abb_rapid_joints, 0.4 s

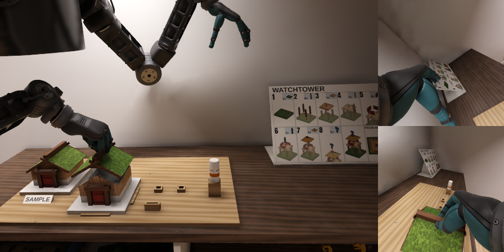R joints -23 29 -80 130 -53 -71 93, 101 58 159, 2 42 -91, 100 -5 0, 1, tips 16 37 124, 16 60 125, 7 45 63, -11 43 56. L joints 25 31 3 128 33 -111 18, 487 315 432, 0 0 -100, -100 0 0, 96, tips 15 12 123, 21 -106 124, 4 -106 125, -13 -107 122. Torso joints 726. Base. Camera 405 -710 456, -6 96 -29, 100 5 -4
T_ROB_R: MoveAbsJ [-22.6,28.9,-80.0,130.1,-53.0,-71.1,93.2], vmax, fine, tool0;
T_ROB_R: g_MoveTo 0.7;
T_ROB_R: Set_thumb [15.6,36.8,124.1];
T_ROB_R: Set_index [16.0,60.0,125.0];
T_ROB_R: Set_middle [6.7,44.9,63.1];
T_ROB_R: Set_ring [-10.7,43.1,55.6];
T_ROB_L: MoveAbsJ [24.5,30.8,2.6,127.6,33.1,-111.0,17.6], vmax, fine, tool0;
T_ROB_L: g_MoveTo 96.0;
T_ROB_L: Set_thumb [15.0,12.0,123.1];
T_ROB_L: Set_index [21.1,-105.6,124.2];
T_ROB_L: Set_middle [4.0,-106.2,125.3];
T_ROB_L: Set_ring [-12.6,-106.9,121.5];
Set_torso [726.1];
Set_base [0.0,0.0,0.0];

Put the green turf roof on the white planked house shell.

T_ROB_R: MoveAbsJ [-22.6,29.0,-79.6,128.4,-53.3,-69.9,94.9], vmax, fine, tool0;
T_ROB_R: g_MoveTo 0.0;
T_ROB_R: Set_thumb [17.1,46.9,121.0];
T_ROB_R: Set_index [17.5,50.1,121.7];
T_ROB_R: Set_middle [6.6,44.4,63.3];
T_ROB_R: Set_ring [-10.2,42.8,56.0];
Set_base [-0.1,0.0,0.0];
